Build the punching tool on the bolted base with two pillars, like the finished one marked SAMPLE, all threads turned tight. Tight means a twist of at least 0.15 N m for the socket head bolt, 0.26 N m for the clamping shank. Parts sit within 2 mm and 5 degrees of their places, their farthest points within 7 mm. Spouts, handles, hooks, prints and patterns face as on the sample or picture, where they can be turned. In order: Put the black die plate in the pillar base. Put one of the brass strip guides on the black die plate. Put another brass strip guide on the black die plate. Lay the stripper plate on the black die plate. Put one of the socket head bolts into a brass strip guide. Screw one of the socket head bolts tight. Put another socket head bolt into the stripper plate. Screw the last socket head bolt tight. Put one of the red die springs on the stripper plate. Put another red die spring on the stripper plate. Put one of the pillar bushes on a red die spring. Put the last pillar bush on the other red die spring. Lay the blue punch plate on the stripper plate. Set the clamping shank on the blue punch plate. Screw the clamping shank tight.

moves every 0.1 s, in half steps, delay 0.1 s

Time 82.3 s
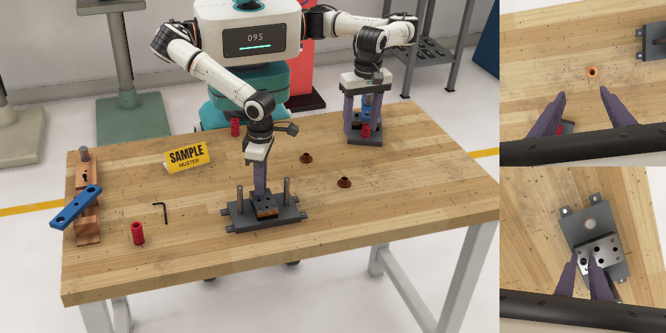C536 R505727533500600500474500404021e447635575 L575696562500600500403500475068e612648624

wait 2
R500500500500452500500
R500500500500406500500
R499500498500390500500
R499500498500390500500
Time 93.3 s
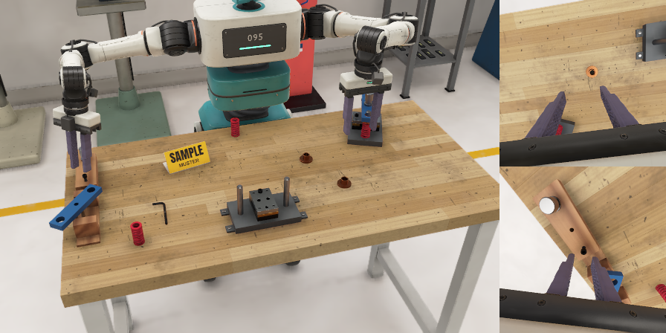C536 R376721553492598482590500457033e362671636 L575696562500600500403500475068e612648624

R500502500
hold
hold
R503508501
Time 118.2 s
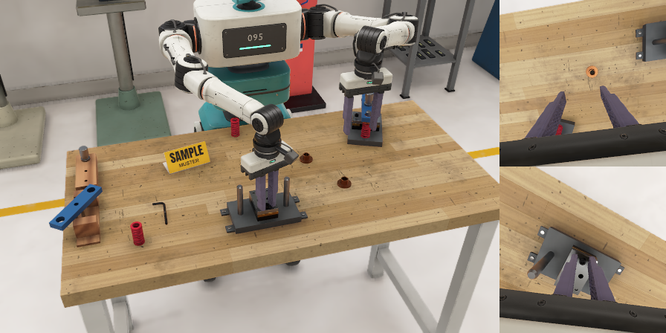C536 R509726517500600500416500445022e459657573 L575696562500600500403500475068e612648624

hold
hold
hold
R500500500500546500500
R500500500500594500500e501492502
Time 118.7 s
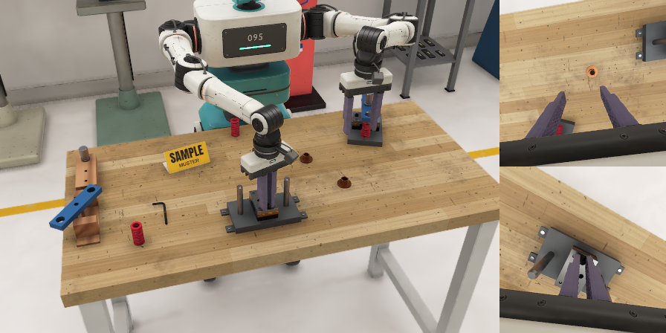C536 R509726517500600500414500449012e459657573 L575696562500600500403500475068e612648624

R499500498500610500500
R499500498500610500500
R499500498500612500500
R499500498500612500500
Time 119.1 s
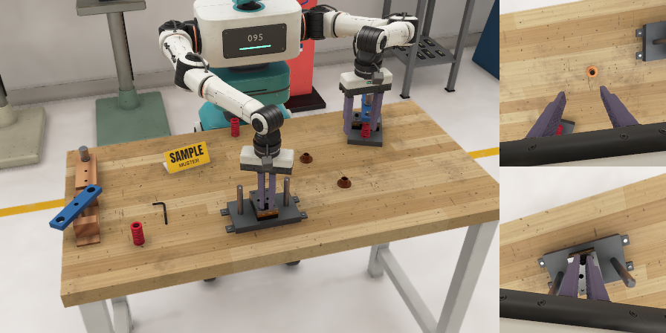C536 R509726517500600500404500527012e459656573 L575696562500600500403500475068e612649624

R499500498500612500500
R499500498500612500500
R499500498500612500500
R499500498500612500500
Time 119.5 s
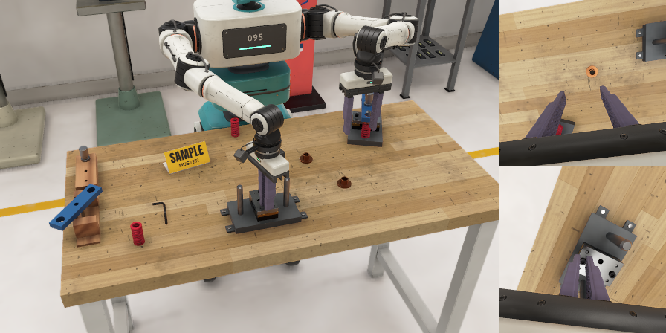C536 R509726517500600500456500590012e460656573 L575696562500600500403500475068e612649624

R499500498500612500500
R499500498500612500500
R499500498500612500500
R497500499500612500500
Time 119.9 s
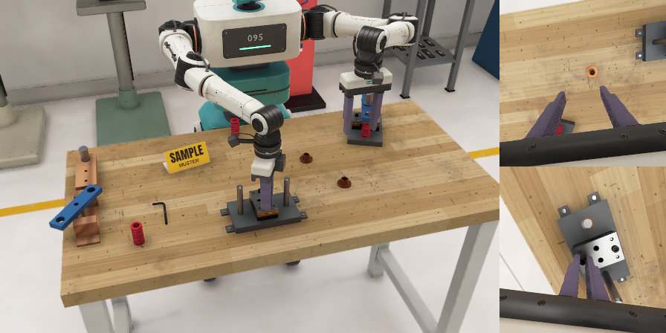C536 R509726517500600500537500593012e460655573 L575696562500600500403500475068e612649624

R497500499500612500500e498488501
R499500498500612500500
R500500500500612500500
R500500500500612500500
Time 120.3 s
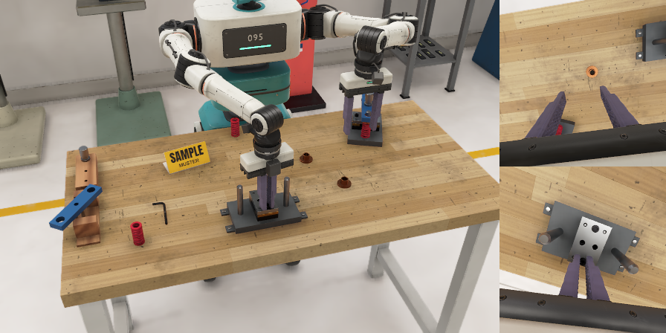C536 R509726517500600500594500534012e460654573 L575696562500600500403500475068e612649624

R498500501500610500500
R497500499500610500500
R498500501500612500500
R500500500500612500500
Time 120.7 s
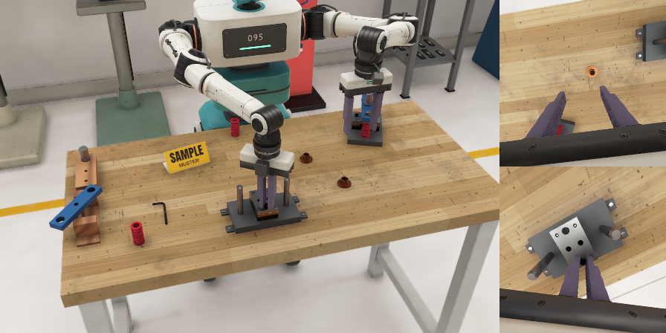C536 R509726517500600500589500453012e460653573 L575696562500600500403500475068e612649624

R500500500500612500500
R500500500500612500500
R500500500500612500500
R500500500500612500500
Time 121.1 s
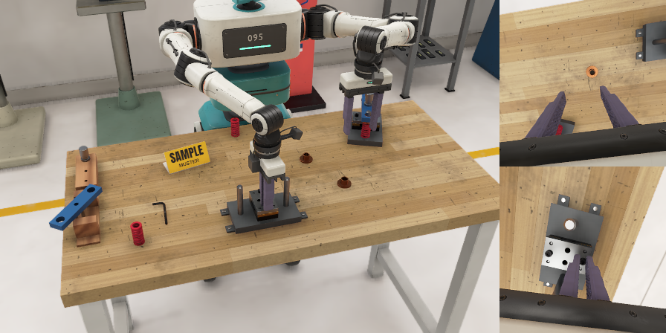C536 R509727517500600500524500403012e460652574 L575696562500600500403500475068e612649624

R500500500500612500500
R500500500500604500510
R500500500500564500509
R500500500500522500500
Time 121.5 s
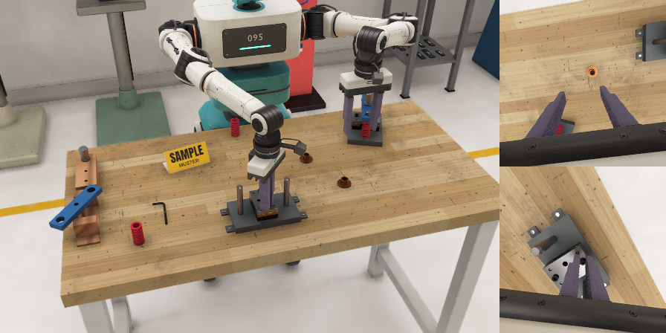C536 R509727517500600500450500414012e461652574 L575696562500600500403500475068e612649624

R500500500
R500500500502500499500
hold
hold
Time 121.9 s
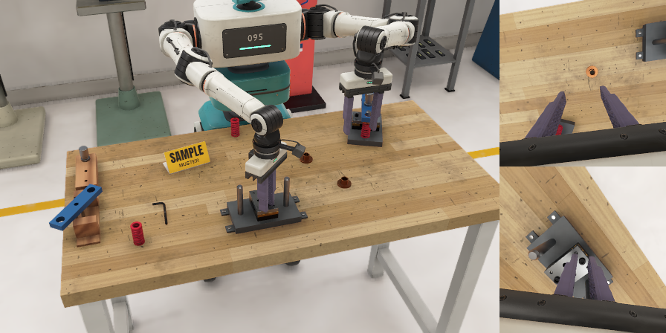C536 R509726516500600501446501416021e461652574 L575696562500600500403500475068e612649624

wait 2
R500500500498454501500
R500500500497406499500
R500500500499390498500
R498500501500390500500
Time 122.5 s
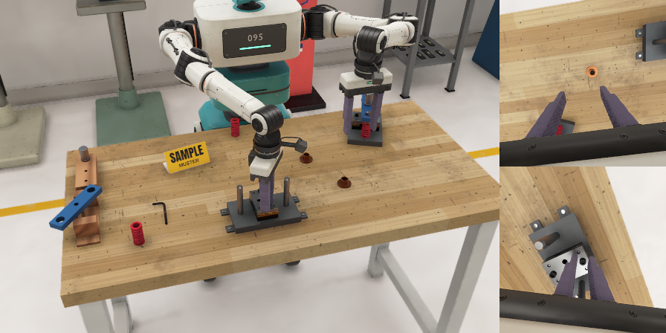C536 R509727517500600500477500403021e460652574 L575696562500600500403500475068e612649624

R497500499498388501500
R500498500500388500500
R502498499500388500500
R502500499500388500500
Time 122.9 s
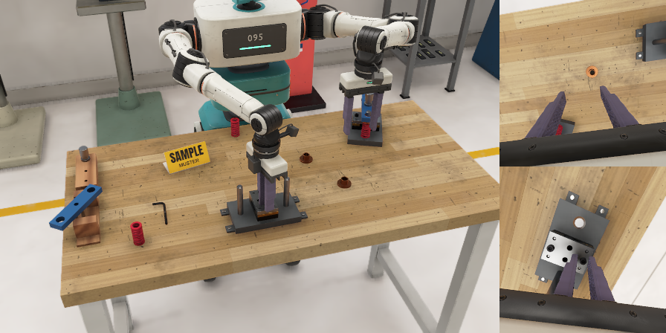C536 R509726517500600500557500418021e459653573 L575696562500600500403500475068e612649624

R500500500498388501500
R500500500500390500500e499498503
R500500500500390500500
R500500500500388500500
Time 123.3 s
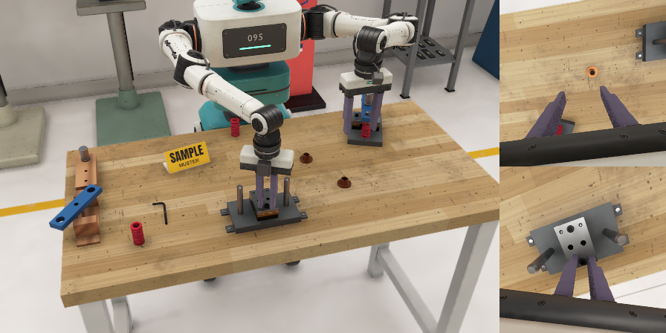C536 R509726517500600500599500487021e460654573 L575696562500600500403500475068e612649624

R500500500500388500500
R500500500500388500500
R500500500500388500500
R500500500500388500500
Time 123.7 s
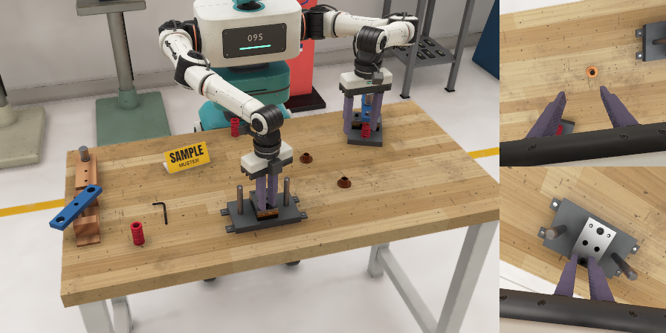C536 R509726517500600500576500565021e460654573 L575696562500600500403500475068e612649624

R499498498500388500500
R500498500500390500500
R500500500500390500500
R498500501500388500500
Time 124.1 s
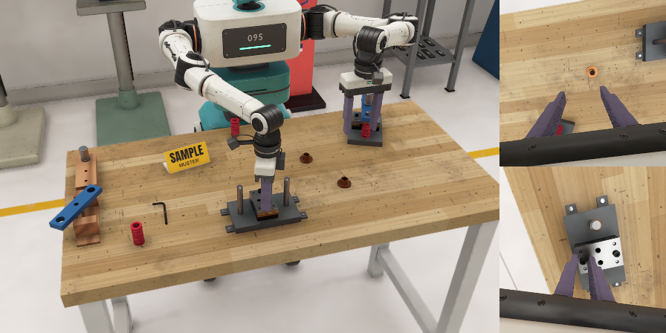C536 R509726517500600500503500600021e459655573 L575696562500600500403500475068e612649624

R500500500500388500500
R500500500500388500500
R500500500500388500500
R500500500500388500500
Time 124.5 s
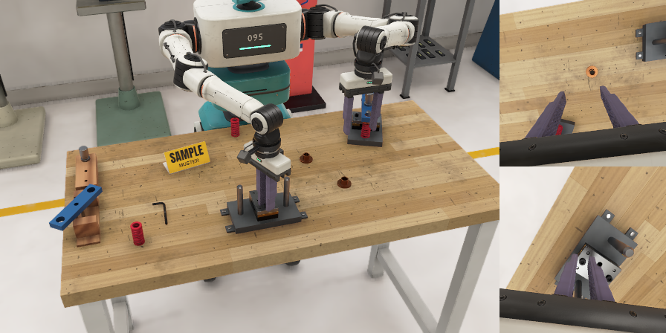C536 R509726517500600500427500569021e459656573 L575696562500600500403500475068e612649624

R500500500500388500500
R500500500500390500500
R500500500500390500500
R500500500500396500500
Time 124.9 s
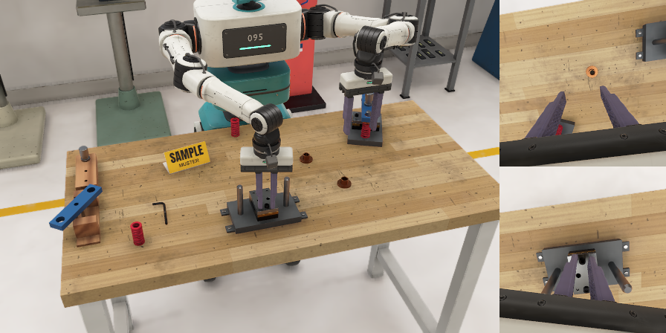C536 R509726517500600500400500492021e458656573 L575696562500600500403500475068e612649624

R500500500498434501500
R501500502498476501500
R500498500
R499498498500500500479
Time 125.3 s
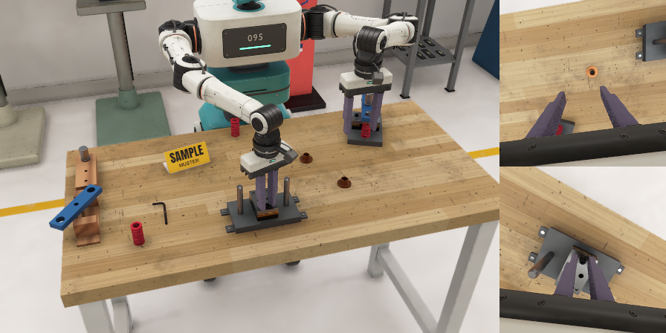C536 R509726517500600499416500445021e458657572 L575696562500600500403500475068e612649624

R500500500
hold
hold
hold
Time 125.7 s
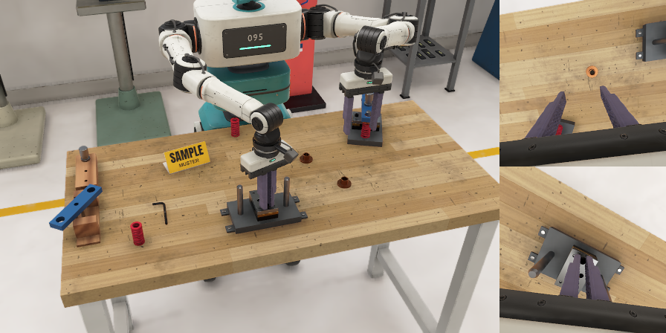C536 R509726517500600499416500445011e458656573 L575696562500600500403500475068e612649624

hold
R500500500500546500500
R500502500500594500500e507492500
R500502500502610499500
R500500500502610499500
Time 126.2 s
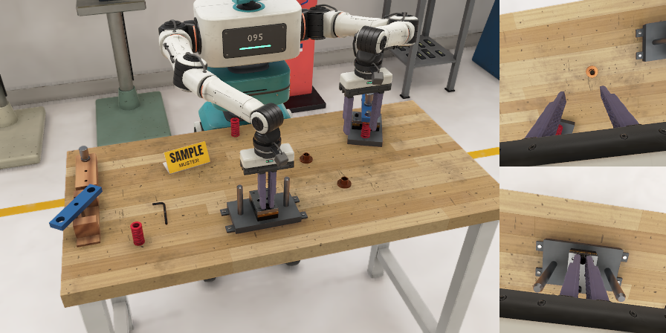C536 R509726517500600499401500486011e458656573 L575696562500600500403500475068e612649624

R498500501500612500500
R498500501500612500500
R497500499500610500500
R497500499500610500500
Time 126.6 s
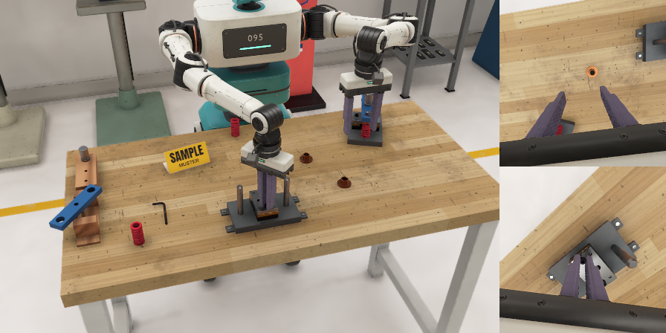C536 R509726517500600500423500564011e459655573 L575696562500600500403500475068e612649624

R498500501502612499500
R498500501502612499500
R498500501500612500500
R498500501501612502500
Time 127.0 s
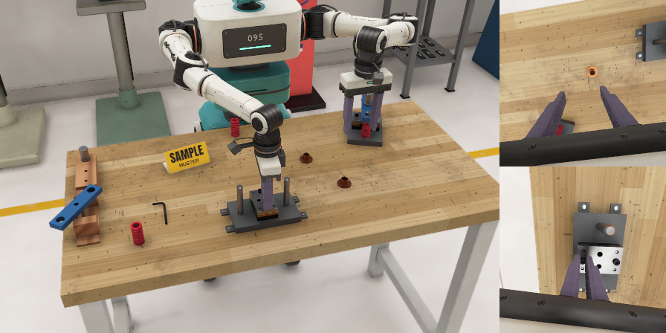C536 R509726517500600500496500600011e459655573 L575696562500600500403500475068e612649624

R498500501503610501500
R498500501502610499500
R498500501500612500500
R498500501500612500500
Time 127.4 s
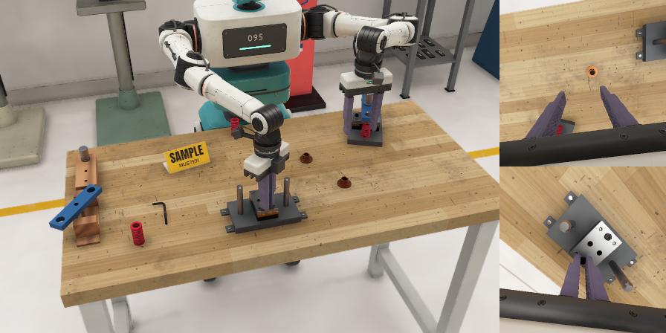C536 R509726517500600500571500570010e459655573 L575696562500600500403500475068e612649624

R498500501500612500500
R498500501500610500500e503490501
R498500501502610499500
R498500501500612500500
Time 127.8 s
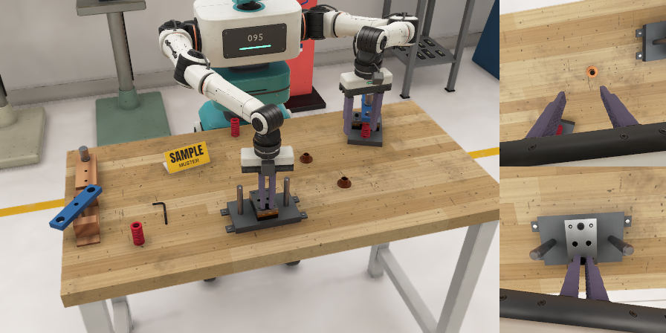C536 R509726517500600500600500495010e460653573 L575696562500600500403500475068e612649624

R498500501500612500500
R498500501500610500500
R498500501500610500500
R500500500500612500500
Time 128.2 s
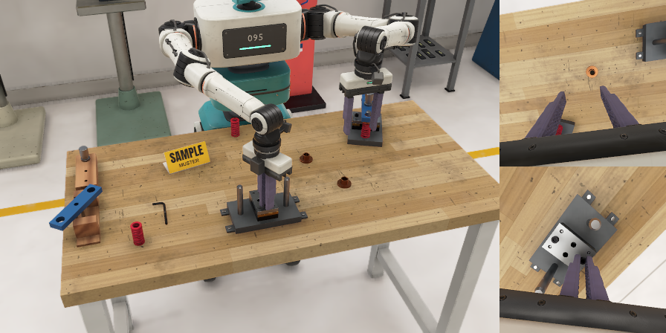C536 R509726517500600500571500430010e460652573 L575696562500600500403500475068e612649624

R500500500500614500500
R500500500500614500500
R500500500500614500500
R500500500500608500500
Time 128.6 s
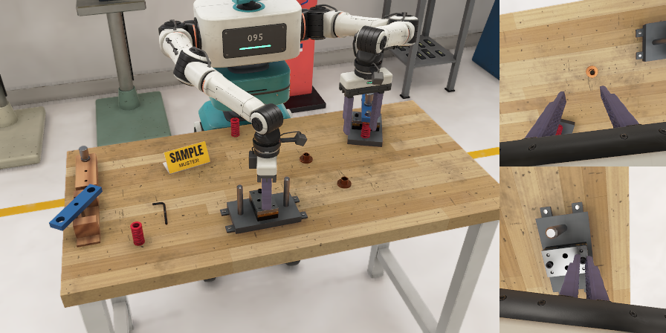C536 R509726517500600500487500401012e460652574 L575696562500600500403500475068e612649624

R500500500500570500500
R500500500500530500500
hold
hold
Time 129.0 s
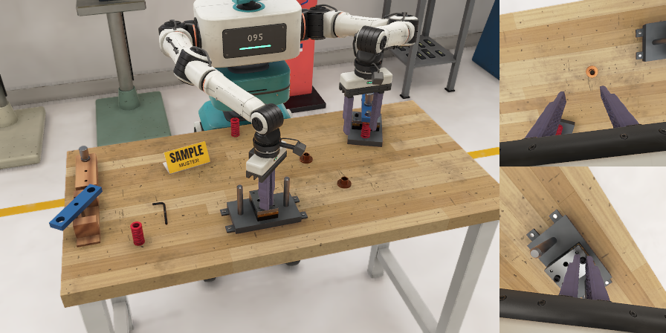C536 R509726517500600500449499414012e460651574 L575696562500600500403500475068e612649624

R500500500500502500510
hold
hold
hold
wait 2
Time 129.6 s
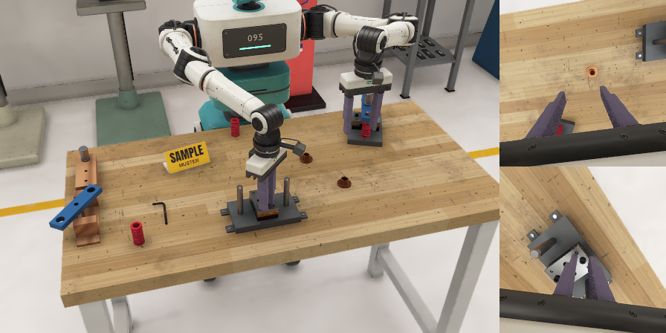C536 R509726517500600500448500415022e460651574 L575696562500600500403500475068e612649624

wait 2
R500496500
R501490502500498500500
R500476507502496499500
R496466517502492499500
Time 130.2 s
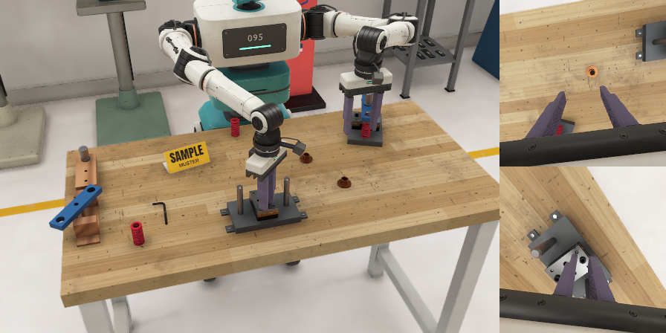C536 R509725517500600500448499414022e460651574 L575696562500600500403500475068e612649624

R492466532502482499500e463456498
R489476550504472499528
R485486562507468500500
R485494569508464497500
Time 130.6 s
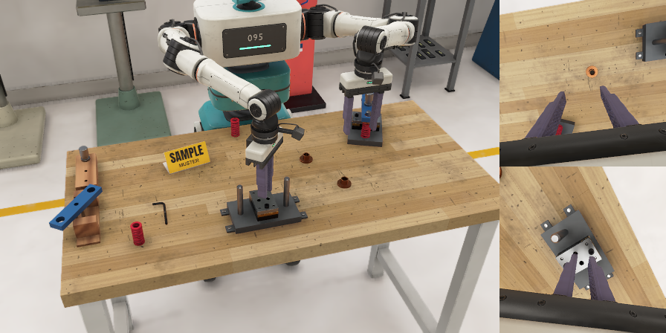C536 R508719522500600501457501410022e453643574 L575696562500600500403500475068e612648624

R485496572508462497500
R483498573508462497500
R485498572508462497500
R485498572508462497500
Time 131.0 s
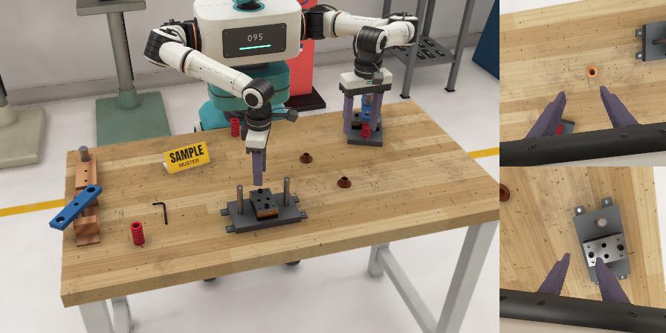C536 R504718539501600506486506401050e441637574 L575696562500600500403500475068e612649624

R484498570508462497500
R484498570508462497500
R485498572507462496500
R485498572508462495500
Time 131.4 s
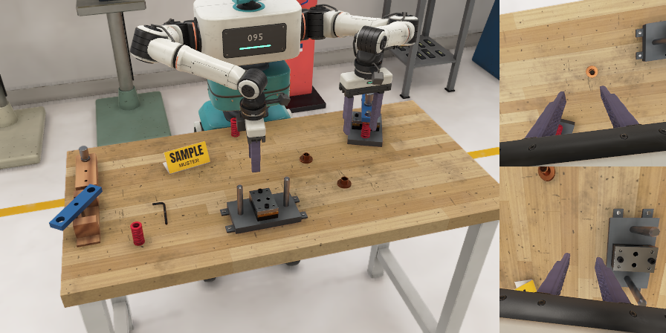C536 R501717554501599511515511402050e432635575 L575696562500600500403500475068e612649624

R485498572508462495500
R486498571508462495500
R484498570507462493500
R484498570507464493500
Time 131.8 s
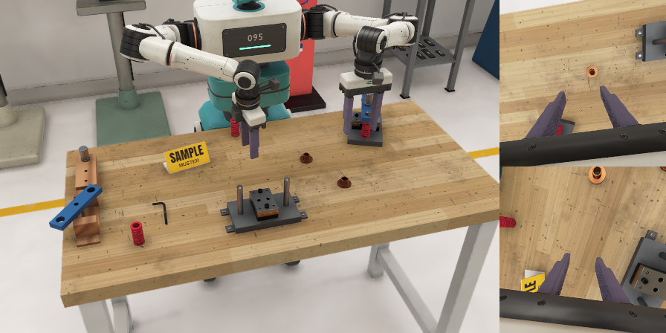C536 R497717570501599516543514411050e425635576 L575696562500600500403500475068e612649624

R485498572507464493500e480498506
R486496571507462493500
R485496572507462493500
R484498570507464493500
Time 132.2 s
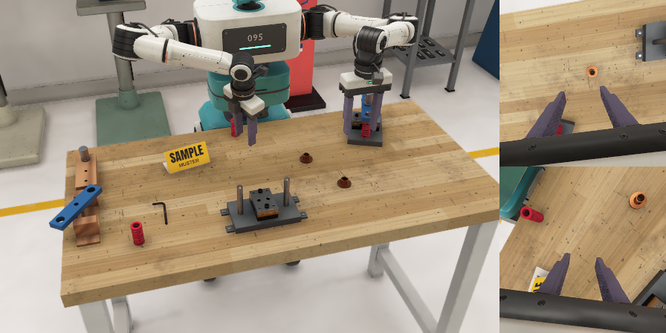C536 R494716586501598521567515428050e420635577 L575696562500600500403500475068e612649624

R484498570506464491500
R485498572508464490500
R485498572508464490500
R485498572508464490500
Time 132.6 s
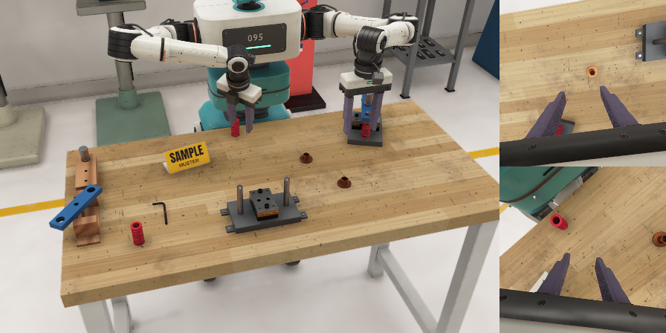C536 R491716601501597526586512450050e416637578 L575696562500600500403500475068e612649624

R486498571507464488500
R485498569507464488500
R486502566507466488500
R485506562507468488500
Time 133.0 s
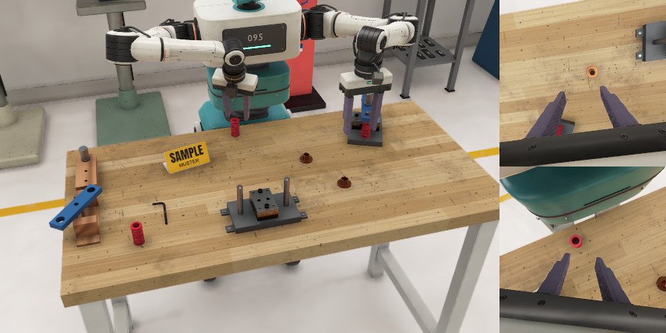C536 R487715617502595530597506476050e415639577 L575696562500600500403500475068e612649624

R490516547505476492500
R494522530504484495500e511508495
R496518517
R499510506
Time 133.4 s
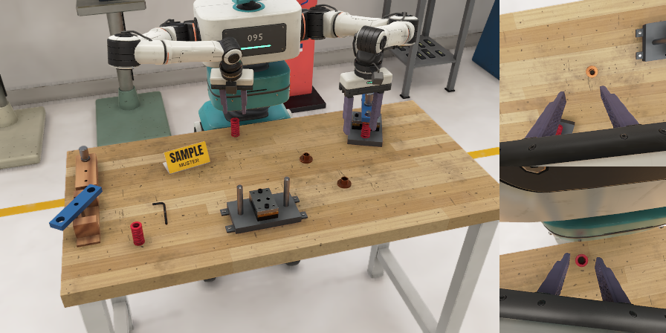C536 R485718627501594534600501494050e416641576 L575696562500600500403500475068e612649624

R500506500500500500500
R500502500
hold
hold
